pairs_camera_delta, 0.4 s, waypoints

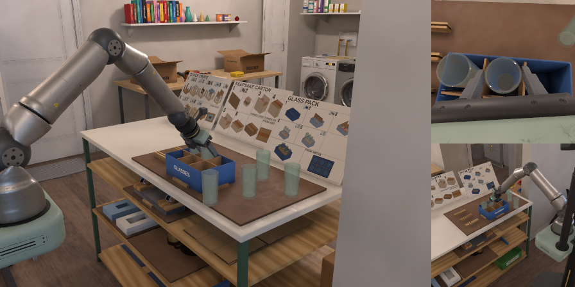R -31 29 1504, 44 57 69, 74 21 -64, 64. Base. Camera 614, -1 -95 -32

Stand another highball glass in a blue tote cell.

position x=+4 y=-32 z=-11 rotation rx=-0.2 ry=+0.4 rz=+0.4
